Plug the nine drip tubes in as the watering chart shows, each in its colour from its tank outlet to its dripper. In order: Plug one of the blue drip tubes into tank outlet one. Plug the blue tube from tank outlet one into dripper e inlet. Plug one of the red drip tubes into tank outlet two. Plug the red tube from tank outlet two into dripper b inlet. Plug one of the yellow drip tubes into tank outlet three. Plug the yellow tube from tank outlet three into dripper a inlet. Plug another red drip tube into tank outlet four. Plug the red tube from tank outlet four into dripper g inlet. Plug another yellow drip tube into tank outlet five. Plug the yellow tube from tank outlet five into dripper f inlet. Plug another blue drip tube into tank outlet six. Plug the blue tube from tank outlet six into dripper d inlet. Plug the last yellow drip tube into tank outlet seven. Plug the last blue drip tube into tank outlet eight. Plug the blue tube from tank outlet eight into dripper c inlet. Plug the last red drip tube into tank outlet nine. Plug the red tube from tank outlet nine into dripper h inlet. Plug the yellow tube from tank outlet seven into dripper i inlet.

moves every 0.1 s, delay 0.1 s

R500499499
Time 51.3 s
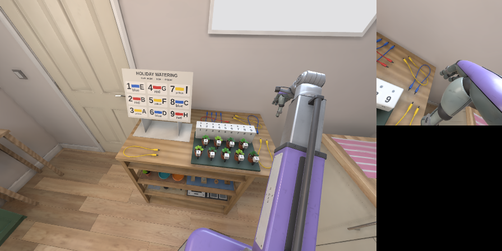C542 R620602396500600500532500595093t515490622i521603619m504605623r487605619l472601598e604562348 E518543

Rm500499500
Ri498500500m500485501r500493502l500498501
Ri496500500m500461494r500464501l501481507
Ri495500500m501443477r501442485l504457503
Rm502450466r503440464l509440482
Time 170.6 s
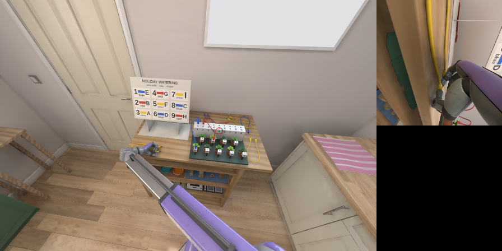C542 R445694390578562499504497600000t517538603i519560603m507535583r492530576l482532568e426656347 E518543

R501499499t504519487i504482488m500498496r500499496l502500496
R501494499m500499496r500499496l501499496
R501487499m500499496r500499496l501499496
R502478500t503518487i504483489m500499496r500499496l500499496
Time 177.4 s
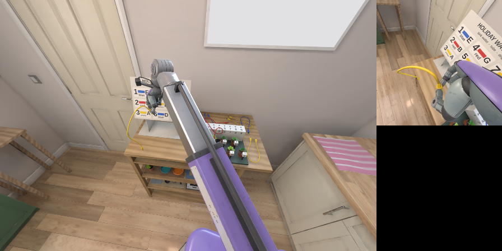C542 R460596376488592462454529584000t518538603i519560604m507532569r492529563l483531556e493555353 E518543

R560509489498504507500t501511494i502490495m500500501
R560509490498505508500t501513492i502488493
R560509489498505508500t502515490i503486492
R560509489498505508500t503517488i504485490
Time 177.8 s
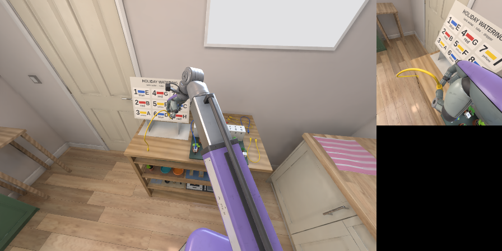C542 R483600372475589461456526586000t517538603i519560604m507532570r492529563l483531556e517562348 E518543

R560509489499506507500t504519487i504483489
R560509490499507507500t504520486i504482488
R560510490499507508500t503522484i504481487
R560510489500507508500
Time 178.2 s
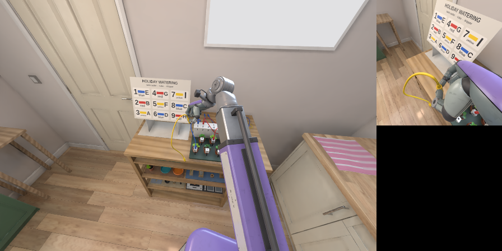C542 R503603369464585462460523589000t517538603i519559604m507532570r492529563l483531556e535567343 E518543

R560510489500508508500
R560511489500508508500
R559513490500508508500
R555518491500507507500
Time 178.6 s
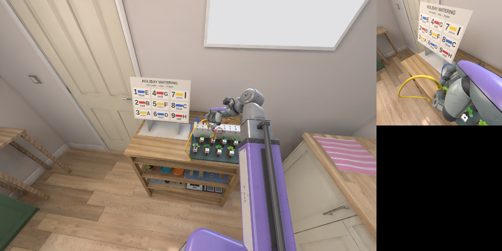C542 R526608365450580467468518593000t515538603i519560604m507532570r492529563l483531556e557574335 E518543

R550524493500507505500
R545529498500506504500
R539529503500505504500
R532522514500504503500
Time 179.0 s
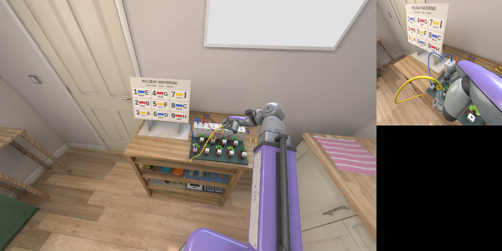C542 R544618364441576472475516596000t515539603i519560604m507532570r492529563l483531556e575585329 E518543

R527515523500503502500
R521514530500502501500t506521484
R516517533500501501500
R509520537500500501500
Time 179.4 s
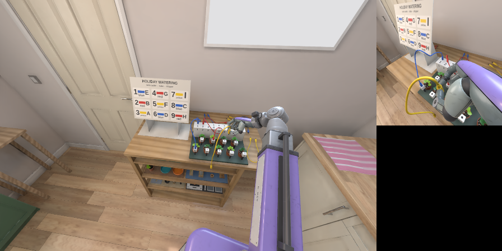C542 R554625373437573474478515596000t516538603i519559604m507532570r492529563l483531556e585592335 E518543

R503522541500500501500
R496520546500499501500
R492518550500498502500
R491516549
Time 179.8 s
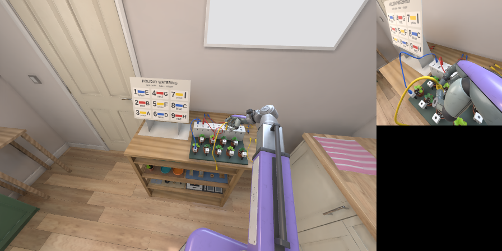C542 R555633390436572472476515596000t516538603i519559604m507532570r492529563l483531556e588599351 E518543

R492517546500499501500
R491519542
R491522541501499501500
R490525539501499501500
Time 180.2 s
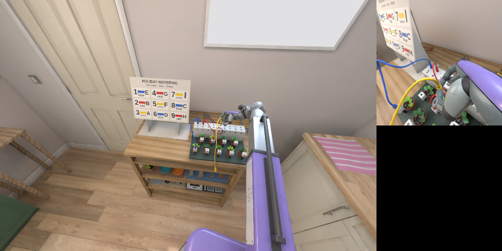C542 R551642411436570470473515595000t516538603i519559604m507532570r492529563l483531556e586607375 E518543

R491526536500499501500
R492521527500500501500
R494516519500500501500
R497512513
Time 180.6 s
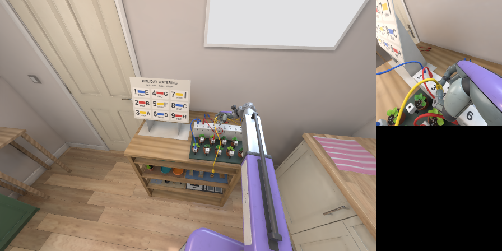C542 R548650422435569469472516595000t516538603i519559604m507532570r492529563l483531556e585614386 E518543

R498511512t505520485i503483489m500500499
R499510511t505516488i502487492l501500500
R499508509t504512492i501491496
R500505505t504511493i501492496
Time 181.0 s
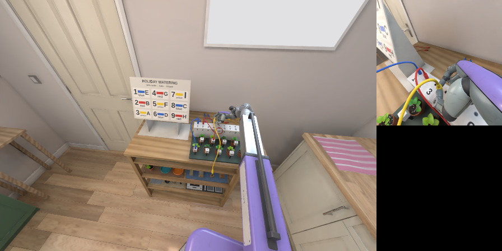C542 R547655427435569469472515595000t517538603i519560604m507532569r492529563l483531555e584619391 E518543

R500501501l501500501
hold
hold
hold
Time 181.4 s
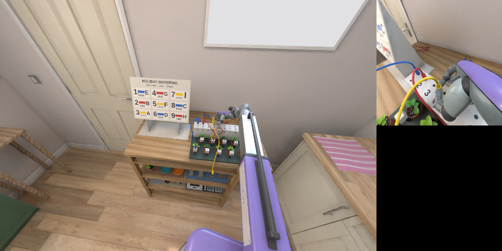C542 R546656428435569469472515595000t518538603i519560605m507532569r492529563l483531555e584620393 E518543

hold
R500498498
hold
R501498498
R501498498
hold
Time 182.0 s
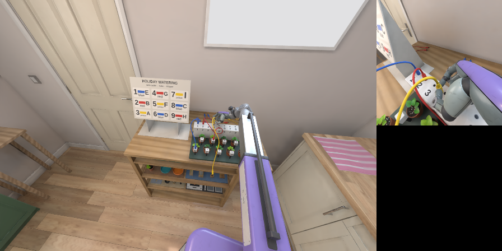C542 R546656428435569469472515595000t518538603i519560605m507532569r492529563l483531555e584620393 E518543

hold
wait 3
R489501503501500500500
R478503508
R475505509501499500500
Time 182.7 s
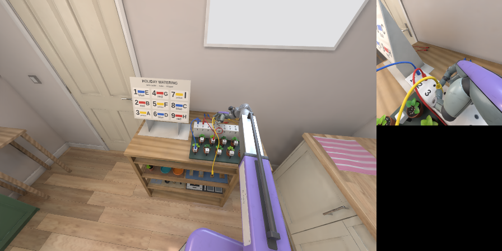C542 R544657429435570470472515595000t518538603i519560605m507532569r492529563l483531555e580620394 E518543

R481506506
R489505503
R496504500
R501503499
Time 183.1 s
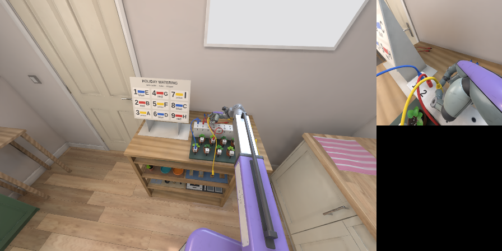C542 R537659432435570470471514595000t518538603i519560605m507532569r492529563l483531555e576622396 E518543

R501503498
R501502498
R501502498
Rt502513491i502489494m500500501l500500502
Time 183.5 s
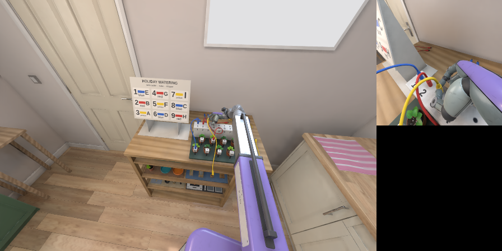C542 R537661432435570470471514595000t518538603i519560605m507532569r492529563l483531555e576624396 E518543

Rt502515490i502487493
Rt502517488i502485491
Rt503519486i502484489
Rt503521484i502482487
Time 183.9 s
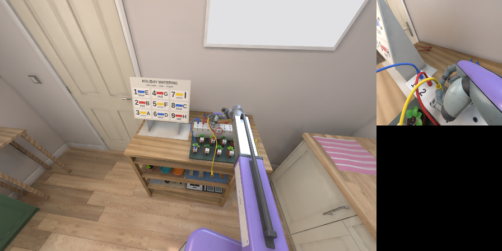C542 R537661432435570470471514595000t518538603i521559604m507532570r492529563l483531556e576624396 E518543

Rt503522484i502481487
Ri503482487
Rt504522483
Rt504523482i504480486
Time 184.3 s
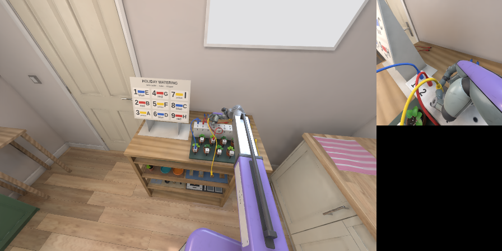C542 R537661432435570470471514595000t518538603i519559604m507532570r492529563l483531556e576624396 E518543

R501502499t505526478i505478482
R501504499i505477482
R501506499t505526477
R501508499
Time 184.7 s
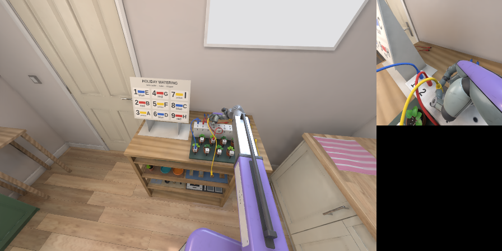C542 R537661432435570470471514595000t518538604i519559604m507532570r492529563l483531556e576624396 E518543

R501508499
R500509498
R500510498
R500512498t501526479i505477480
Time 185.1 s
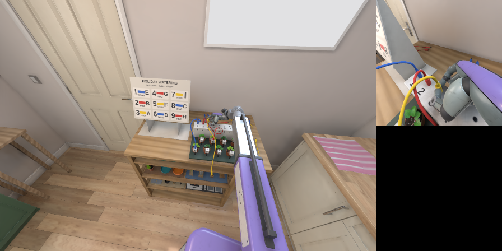C542 R537663433435570470471513595000t521538604i519559603m507532570r492529563l483531556e576626397 E518543

hold
R499509497t500523483i504480485
R499501497t500511494i502491495r500500499l501500500
R499496497t501500500i500501500r500500499l500500499
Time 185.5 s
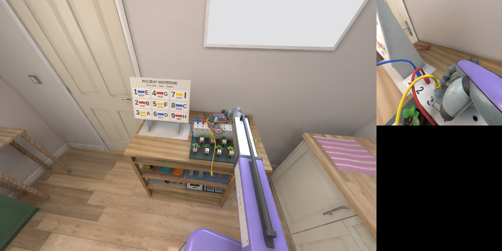C542 R537664432435570470471514595000t521538604i520558603m507532570r492529563l483531556e576627397 E518543

R499494497t500499500r499500500l500500501
R499494498500500500500t500499499r499500500l500500501
R499491498i499500500r500500501
R500488498t501498499i500501500r501500500
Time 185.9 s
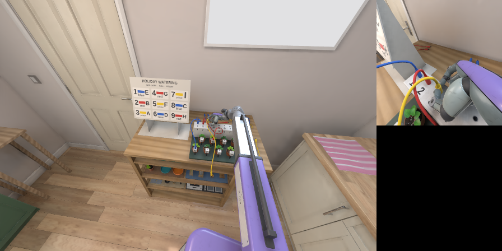C542 R537663432435570470471514595000t521536604i519561603m507532570r492528564l482531556e576626396 E518543

R500486498t501496501i500502500
R501485499t501497500i500502500r500500499
R501489499t498498500m500501506r499500503l500500502
Rt497499500i499501501m500502509r499501506l500500508
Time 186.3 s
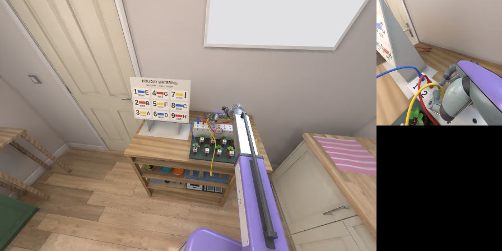C542 R537658432435570470471514595000t522533604i519563603m507532570r493528564l482531556e576622396 E518543

Rt497500500m500502509l500501510
Rt498500500m499503509r499502509l500500505
Rm500501503l501500505
R503498499t499497500i500502501m500501503l501500504
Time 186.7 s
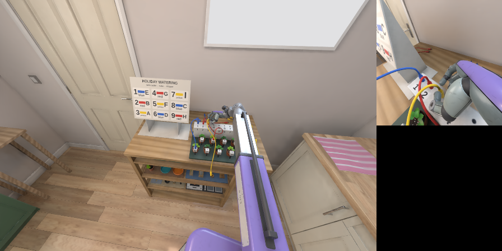C542 R537657432435570470471514595002t518532604i518564604m506535582r491530575l482531565e576621396 E518543

R508498501m500501503r500501503l500501505
R514498503
R521496504m500501503
R524487505
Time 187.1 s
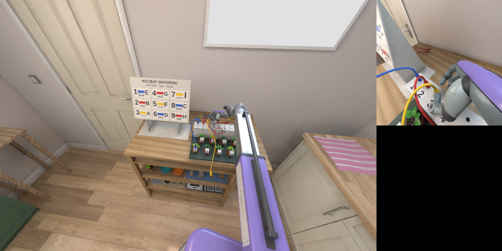C542 R542657433435570470471514595007t518529604i518566605m507536585r491531578l482532570e580620397 E518543

R524470506l500501501
R521455502499501500500
R513450492497502499500
R501458479493504498500
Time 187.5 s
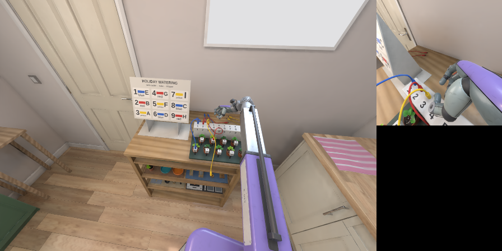C542 R549645435435570470472515595007t518529604i518566605m507536586r491531578l482532570e586612399 E518543

R488479464489507498500
R478498453487509497500
R474509448486510497500
R474511448485509497500
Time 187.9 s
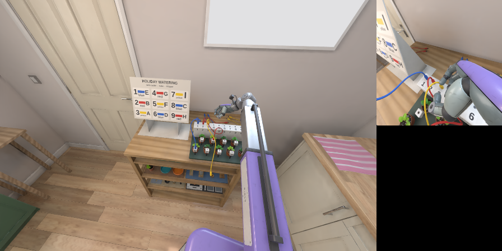C542 R544638420434568467483530594007t518529604i518566605m507536586r491531578l481532570e581601388 E518543

R474512449485509497500
R475511453486508496500
R480509460489507497500
R486505471492505498500
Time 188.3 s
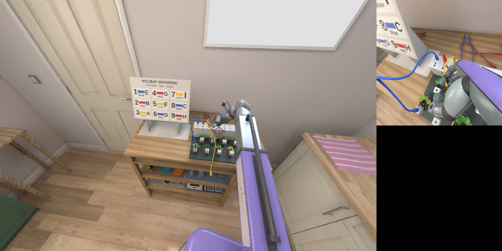C542 R533643399432563462497549587007t518529604i518566605m507536586r491531578l481532570e567603368 E518543

R494502485
hold
hold
hold
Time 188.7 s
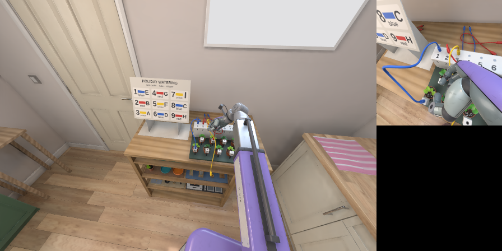C542 R531644396432562461499552585007t518529604i518566605m507536586r491531578l481532570e565604365 E518543

hold
B502497500
B508491500
B515483500
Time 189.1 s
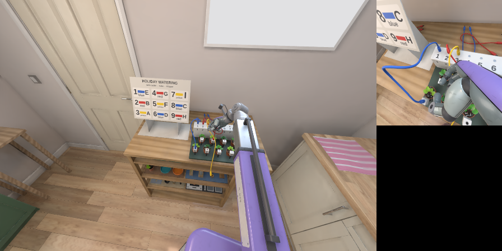C542 R531644396432562461499552585007t518529604i518566605m507536586r491531578l481532570e565604365 E518543

B521476500
B527469500
B532463500
B536457500
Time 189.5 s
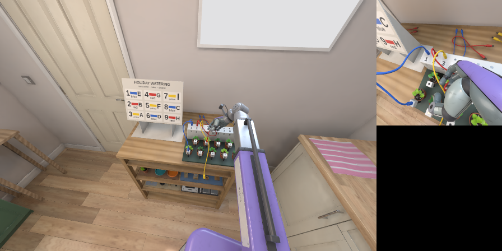C542 R531644396432562461499552585007t518529604i518566605m507536586r491531578l481532570e563604365 E518543

B539453500
B543450500
B545449501
B545448501
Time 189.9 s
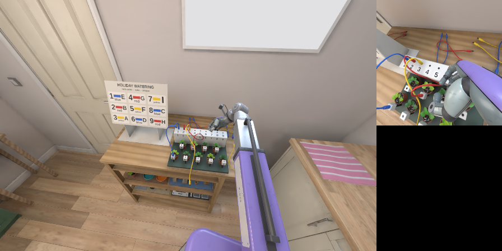C542 R531644396432562461499552585007t518529604i518566605m507536586r491531578l481532570e562604364 E518543

B544449500
B543450500
B540453500
B537456500
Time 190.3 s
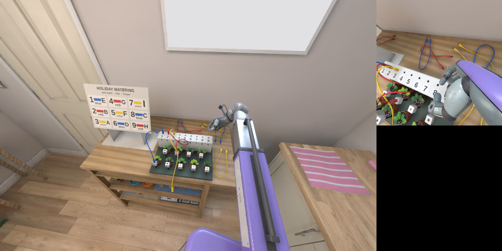C542 R531644396432562461499552585007t518529604i518566605m507536586r491531578l481532570e564604365 E518543

B533462500
B527468500
B522474500
B516481500
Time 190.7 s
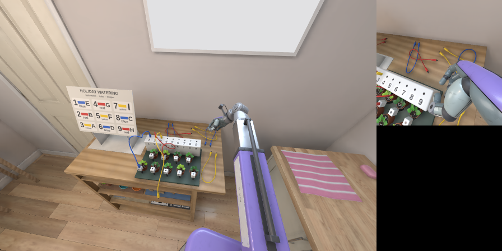C542 R531644396432562461499552585007t518529604i518566605m507536586r491531578l481532570e564604365 E518543

B510489500
hold
hold
hold
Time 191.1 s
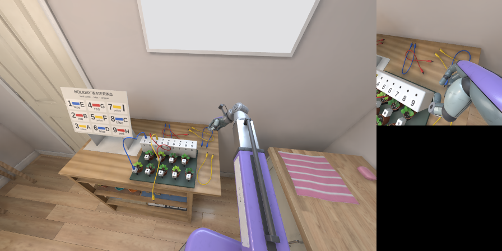C542 R531644396432562461499552585007t518529604i518566605m507536586r491531578l481532570e564604365 E518543

hold
hold
hold
hold
R487497494496501499500t500499500i500502500
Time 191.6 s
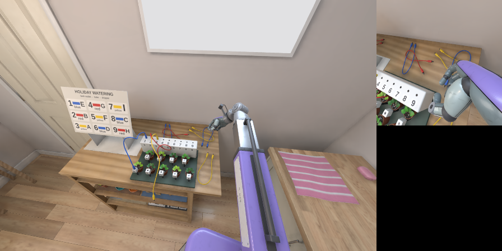C542 R531644396432562461499552585007t518529604i518566605m507536586r491531578l481532570e565604365 E518543

R472494488492501497500
R457492481488502495500
R451491477487503493500
R448490474486505492500
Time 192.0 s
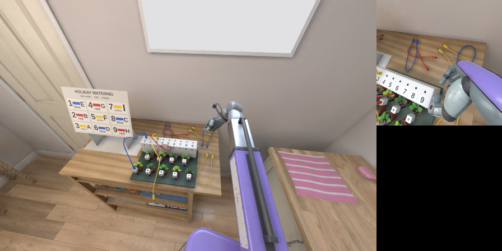C542 R521642392434561457503560580009t518528604i518568605m507536586r491531578l481532570e555601365 E518543

R448489471486506491500
R450489469487506490500
R450490467488507489500
R451491467490509489500
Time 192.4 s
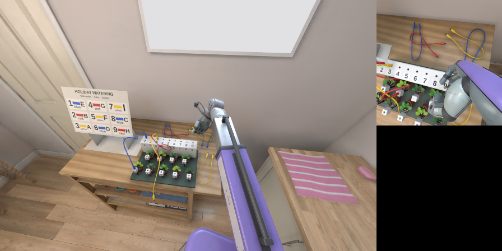C542 R501639381438560450517572567009t518528604i518568605m507536586r491531578l481532570e533595361 E518543

R451494466492510488500
R454499464493511487500
R457505462493512486500
R462512460494512485500
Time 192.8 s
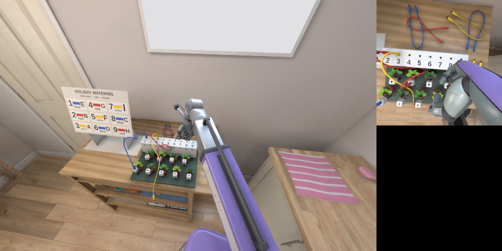C542 R479637366442566452541575553009t518528604i518568605m507536586r491531578l481532570e506590349 E518543

R465517459495512485500
R467523460498512485500
R468528462500512485500
R470533463502512485500
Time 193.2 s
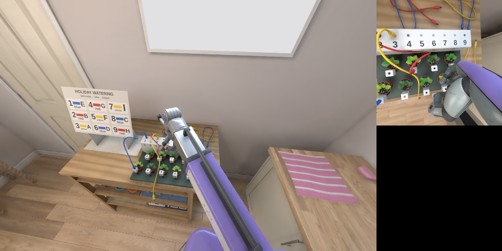C542 R467644353448573456561568541009t518528604i518568605m507536586r491531578l481532570e491594339 E518543

R474538463503512486500
R480540462503511487500
R486541461503509487500
R489542461505508488500
